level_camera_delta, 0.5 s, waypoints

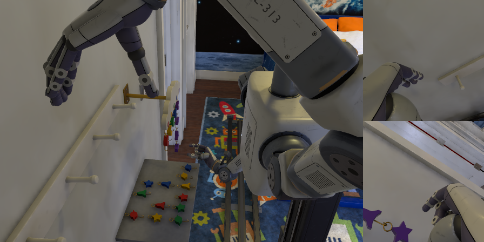R 44 994 1302, -98 -14 15, 15 1 99, 37, tips 15 11 124, 15 83 125, 7 44 73, -10 41 63, -22 39 57. L -99 199 395, 0 100 0, 100 0 -1, 96, tips 15 12 123, 21 -106 124, 4 -106 125, -13 -107 122, -28 -104 102. Base. Camera 1120, 0 53 85, 100 0 0

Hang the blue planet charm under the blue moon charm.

R521501496486507437501t500499500i500501500m500500502r500500502l501500503 L499500500500500500500 B500500500
